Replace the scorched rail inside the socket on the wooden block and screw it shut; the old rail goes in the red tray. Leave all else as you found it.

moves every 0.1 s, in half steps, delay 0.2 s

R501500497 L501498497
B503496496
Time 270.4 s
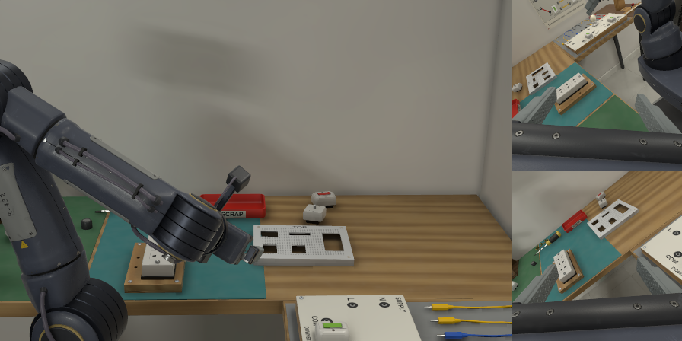C520 R487630532517545588585539463110e411568502 L383627587583540462446542427110e315574539

B509486487
R503500501 L503500501 B517473475
B524462464
B528454457
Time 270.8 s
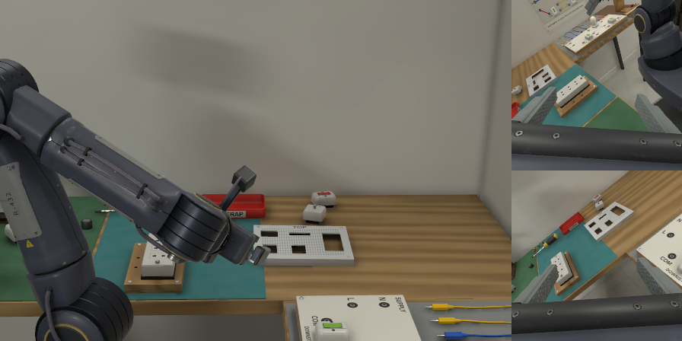C520 R492630531520545587584539461110e414568503 L389627589582540460445542428110e319574541

B529453456
B528456458
B523463464
B516475475
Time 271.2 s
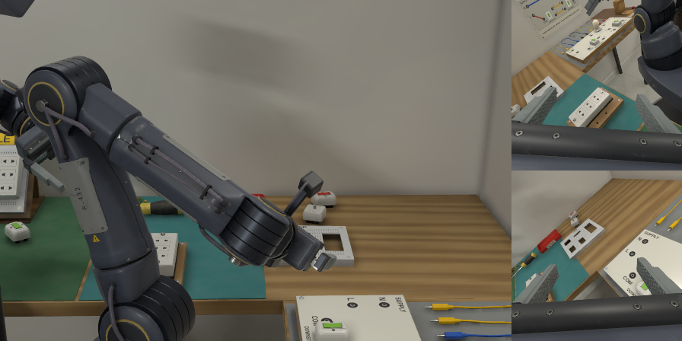C520 R519630527531545584578539451110e435568508 L425627597576540450436542436110e346574558

B508486486
hold
hold
hold
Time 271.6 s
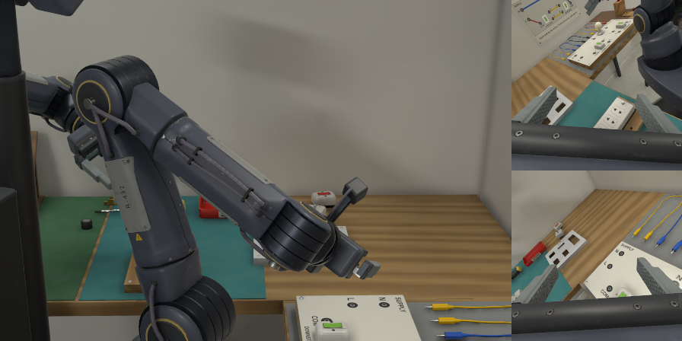C520 R532630523536545582574539446110e450568510 L443627599573541445431541440110e365574567

hold
hold
hold
hold
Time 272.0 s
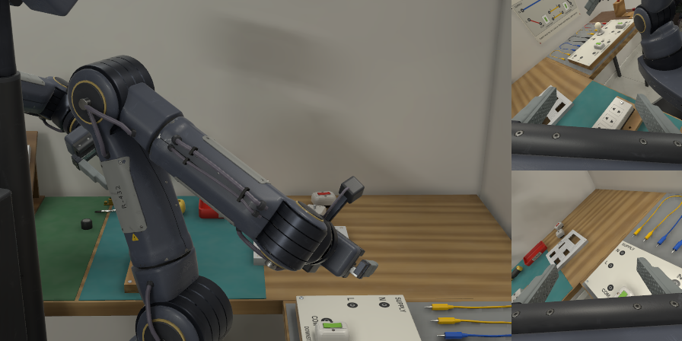C520 R531630523536545582575539446110e450568510 L442627599573540445432542440110e365574567

E504500
E524499
E554498
E582496
E595496
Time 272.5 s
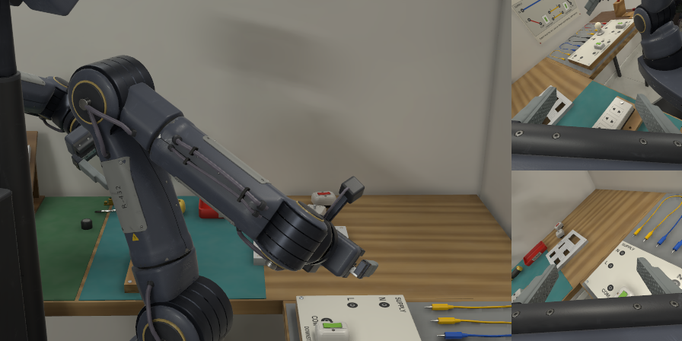C520 R531630523536545582575539446110e450568510 L442627599573540445432542440110e365574567

E588496
E561497
hold
hold
